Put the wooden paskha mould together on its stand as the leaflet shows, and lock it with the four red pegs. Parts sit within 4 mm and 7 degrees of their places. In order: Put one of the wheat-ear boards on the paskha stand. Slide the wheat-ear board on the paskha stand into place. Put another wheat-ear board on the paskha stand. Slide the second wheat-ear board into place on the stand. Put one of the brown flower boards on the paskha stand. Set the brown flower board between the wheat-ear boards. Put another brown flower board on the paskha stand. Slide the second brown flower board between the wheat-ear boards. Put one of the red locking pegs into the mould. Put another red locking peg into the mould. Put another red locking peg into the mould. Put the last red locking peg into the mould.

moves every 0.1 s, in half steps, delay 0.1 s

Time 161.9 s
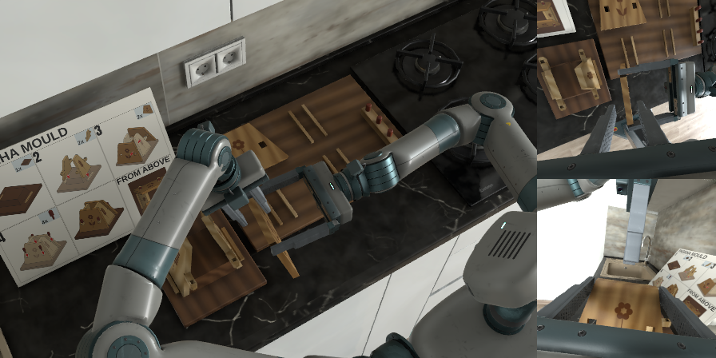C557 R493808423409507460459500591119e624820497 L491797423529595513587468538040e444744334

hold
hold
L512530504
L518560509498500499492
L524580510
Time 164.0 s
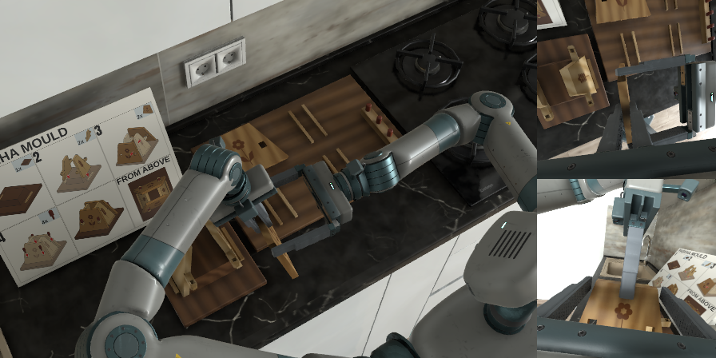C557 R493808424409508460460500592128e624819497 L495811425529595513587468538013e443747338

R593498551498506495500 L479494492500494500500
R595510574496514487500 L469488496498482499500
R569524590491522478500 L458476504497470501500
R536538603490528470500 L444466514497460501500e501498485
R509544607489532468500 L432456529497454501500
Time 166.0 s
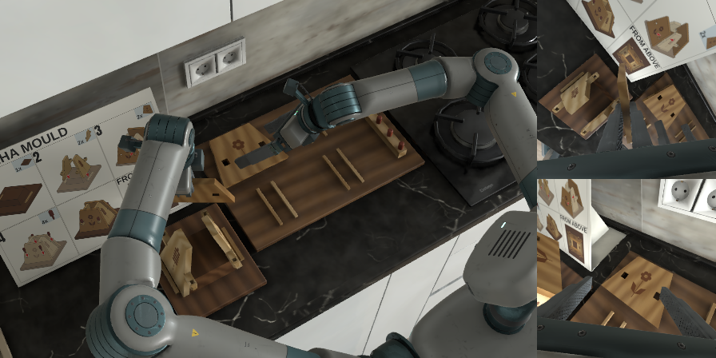C557 R490830487438577517550522584128e616786497 L457807446501596526498474596013e449737343

R470516561488534465500 L479536501497450501500
R468514560490534466500 L480538499499450502500
R469512558490534466500 L481540497499450502500
R470512556491534464500 L485542495497452501500e503502526
R472510551492532467500 L490542493497460501500e491516522
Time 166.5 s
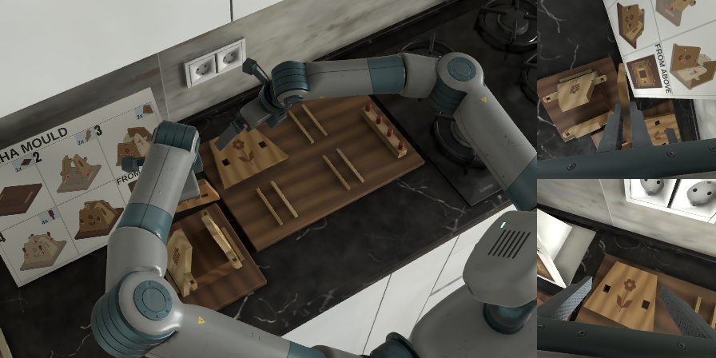C557 R482834501467592522575512565128e590779486 L452816446491597523461475589013e452734347

R477508542494528472500 L496542489e482528513
R480506535496524478500 L504538488e483528507
R486504529496520482500 L508536488500496500500e486524506
R493502519497514487500 L509524491
hold
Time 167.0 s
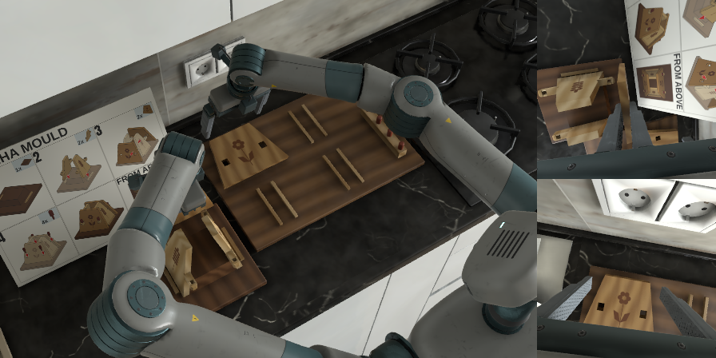C557 R477835508486597520586501551128e568778469 L451824444488597521451476584013e449738348

hold
hold
hold
hold
hold
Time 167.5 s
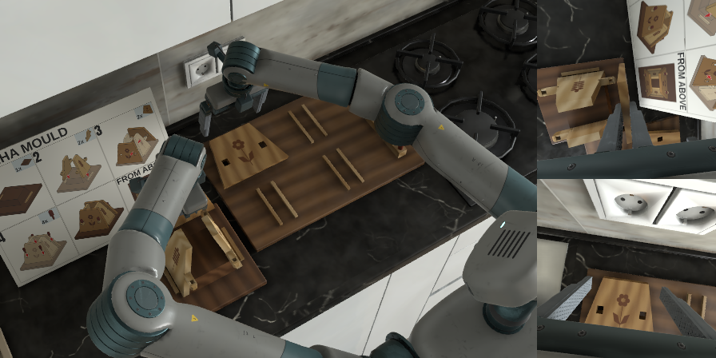C557 R477836509488597521586500550128e566779468 L452825444488597521452476584013e449739348

hold
hold
hold
R505530498 L504500496501500503500
R506558496 L507504490
R506576496 L509504487
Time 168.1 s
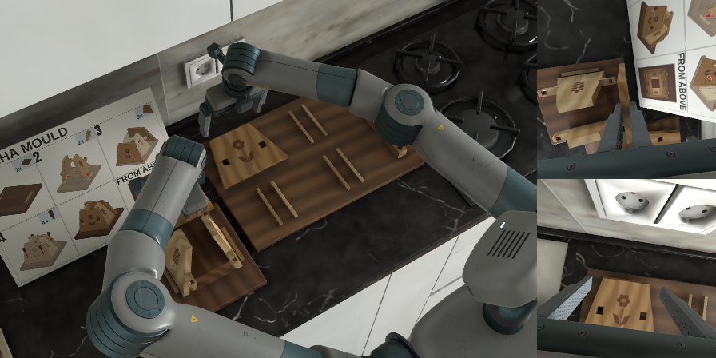C557 R477840509488597521586500550128e567781469 L452826443488597521452476584013e449738347

R505572498 L510502485
R505564498 L511498483
R504552500 L513498479
R505534498 L516496477
L519496471
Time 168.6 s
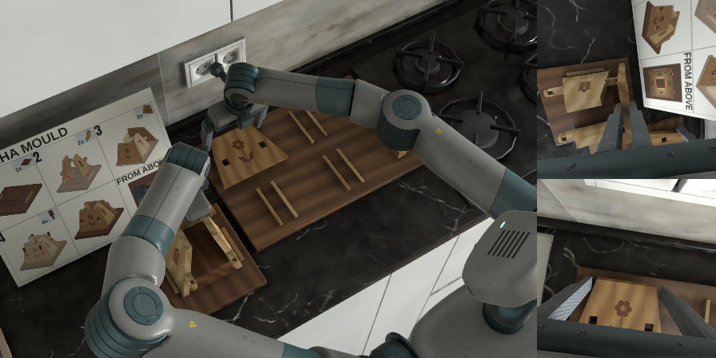C557 R477853509488597521586500550128e568788471 L454826440488597521452475584013e448738344

L521496468
L521496466
L517496475
hold
hold
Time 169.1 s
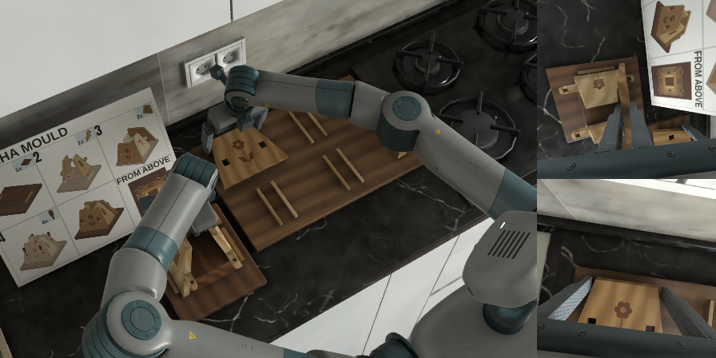C557 R477853509488597521586500550128e568788471 L457826434488597521452475584013e448738340

R504498497500500500460
R504498497500500500460
R504498497500500500460
R504498497500500500490
R504498497500500500490
R504498497500500500490
